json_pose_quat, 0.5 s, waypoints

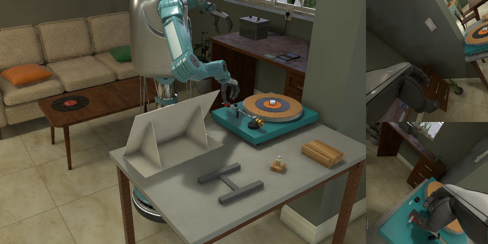R 310 -187 135, -2 8 -100, 82 58 3, 32, tips 15 23 124, 21 70 125, 4 70 125. L 363 402 321, 17 -4 -98, -95 25 -17, 48, tips 15 -15 124, 21 -79 125, 4 -78 125. Base. Camera 14 -1855 904, 4 88 -47, 100 -5 -1
{"right": {"position": [0.310, -0.187, 0.135], "rotation": [0.025, -0.459, -0.887, -0.029], "gripper": 0.032, "thumb": [0.015, 0.023, 0.124], "index": [0.021, 0.070, 0.125], "middle": [0.004, 0.070, 0.125]}, "left": {"position": [0.363, 0.402, 0.321], "rotation": [0.054, -0.609, 0.788, -0.068], "gripper": 0.048, "thumb": [0.015, -0.015, 0.124], "index": [0.021, -0.079, 0.125], "middle": [0.004, -0.078, 0.125]}, "base": [0.000, 0.000, 0.000]}

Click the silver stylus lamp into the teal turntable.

{"right": {"position": [0.310, -0.187, 0.165], "rotation": [0.029, -0.460, -0.887, -0.029], "middle": [0.003, 0.071, 0.125]}, "left": {"middle": [0.004, -0.079, 0.125]}, "base": [0.000, 0.000, -0.001]}
